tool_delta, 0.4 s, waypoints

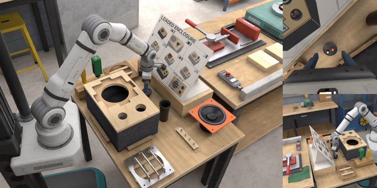R 50 1069 1158, 0 100 0, -7 0 -100, 78. Base. Camera 1143, 1 70 71, 100 -2 0

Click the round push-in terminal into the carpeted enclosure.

R500500504500500500500 B501500500
